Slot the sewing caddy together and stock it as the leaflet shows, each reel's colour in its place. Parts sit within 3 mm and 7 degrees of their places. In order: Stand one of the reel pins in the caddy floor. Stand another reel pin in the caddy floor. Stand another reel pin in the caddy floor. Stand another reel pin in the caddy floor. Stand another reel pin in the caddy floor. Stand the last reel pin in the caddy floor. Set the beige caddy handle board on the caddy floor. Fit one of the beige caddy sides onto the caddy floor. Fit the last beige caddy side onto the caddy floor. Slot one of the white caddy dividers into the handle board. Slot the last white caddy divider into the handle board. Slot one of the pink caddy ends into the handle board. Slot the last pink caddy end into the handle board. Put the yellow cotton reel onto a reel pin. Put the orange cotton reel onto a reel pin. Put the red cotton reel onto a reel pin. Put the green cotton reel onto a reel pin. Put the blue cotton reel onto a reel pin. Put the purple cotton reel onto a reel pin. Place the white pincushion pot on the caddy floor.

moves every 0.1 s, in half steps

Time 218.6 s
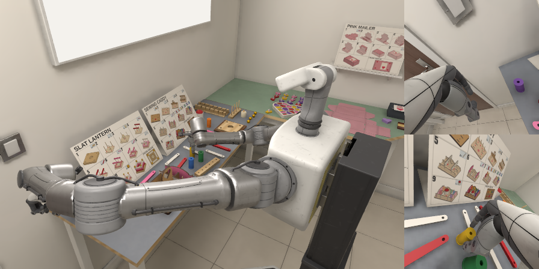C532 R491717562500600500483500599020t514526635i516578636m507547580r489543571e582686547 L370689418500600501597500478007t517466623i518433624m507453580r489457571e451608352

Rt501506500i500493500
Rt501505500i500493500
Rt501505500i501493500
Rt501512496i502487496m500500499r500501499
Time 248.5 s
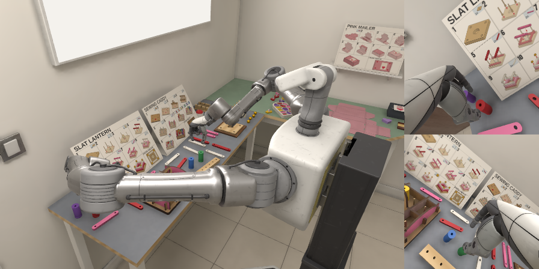C532 R498689540500600500414500551024t514523634i516579636m507547580r489544571e596618573 L390705455500600500586500450028t514480634i516419635m507453580r489457572e444615371

L503520497
L501532496
L502538494
L503536497
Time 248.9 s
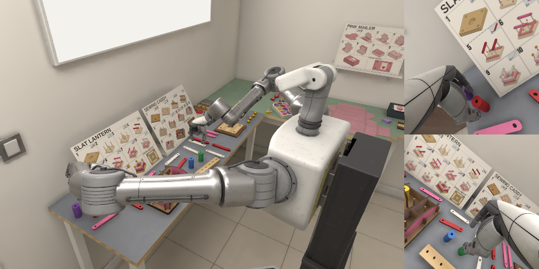C532 R498689540500600500414500551024t514523634i516579636m507547580r489544571e596618573 L390713454500600500586500450028t514480634i516419635m507453580r489457572e444618372

L504530499
L504520499
hold
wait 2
Lt501497500i500502500
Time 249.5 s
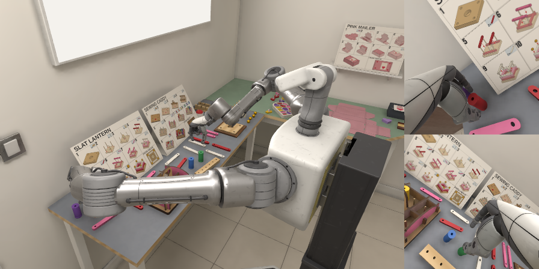C532 R498689540500600500414500551024t514523634i516579636m507547580r489544571e596618573 L390717454500600500586500450028t514480634i516419635m507453580r489457572e444621373

Lt501495500i500504500
hold
Lt501496500i500504500
Li500504500
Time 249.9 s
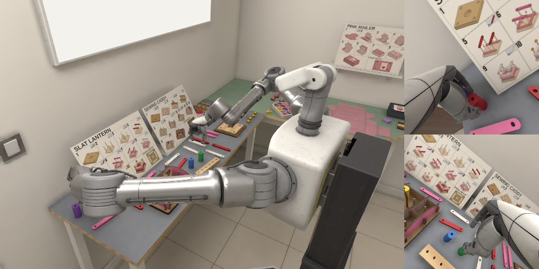C532 R498689540500600500414500551024t514523634i516579636m507547580r489544571e596618573 L390717454500600500586500450021t514475634i517422635m507453580r489457572e444621373

Lt501497500i500504500
Lt500497500i499504500
Lt500497500i499504500
Lt501497500i500504500
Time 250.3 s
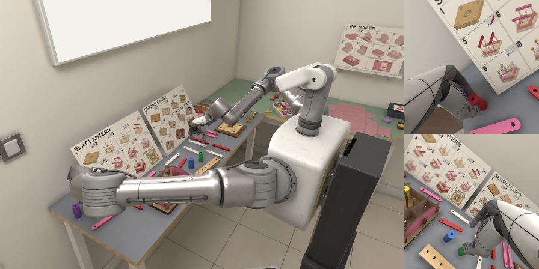C532 R498689540500600500414500551024t514523634i516579636m507547580r489544571e596618573 L390717454500600500586500450016t515472634i516427635m507453580r489457572e444621373

Lt500497500i500505500
Lt499500500i500501500
Lt501488497i502513496m500500498r500500498
Lt502475492i504524491m500500496r500500497
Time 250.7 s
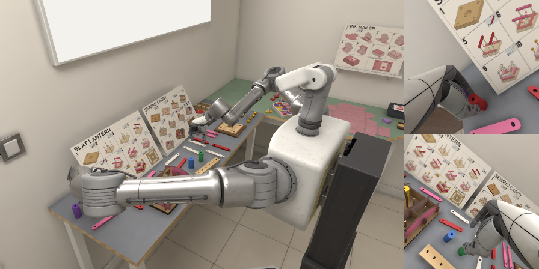C532 R498689540500600500414500551024t514523634i516579636m507547580r489544571e596618573 L390717454500600500586500450013t515470634i517430635m507453579r489457570e444621373

Lt503467487i505531487r500500497
L502486499t503468488m500500497r500500497
L502466499t503468488m500500497r500500497
L502450501t503469488i500531486m500500497r500500497
